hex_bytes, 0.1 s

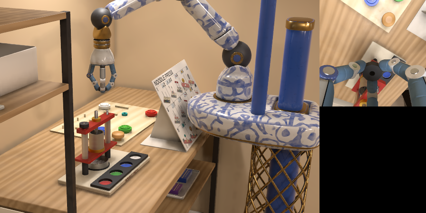R -196 477 1653, 1 100 0, 93 0 -38, 25, tips 0 -21 146, 18 9 146, -18 9 146. Base. Camera 725, 1 31 95, 100 -3 0

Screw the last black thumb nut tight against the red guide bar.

71489281380C7EF724ED8800800800800800800800800800800800800
